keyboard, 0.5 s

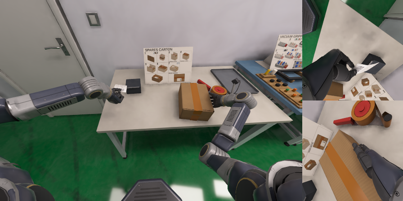R 331 509 496, -83 37 42, 55 67 50, 30, tips 56 104 74, 27 144 95, 5 155 100, -18 146 96, -40 123 85. L -189 433 482, 31 26 92, 8 -97 25, 0, tips 15 -43 123, 17 -54 124, 7 -45 63, -10 -43 56, -22 -42 51. Base. Head -3 47. Camera 1380, 0 73 68, 100 0 0

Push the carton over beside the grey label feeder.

R> a85 f1 s8 q4 x2 middle -1 -2 1
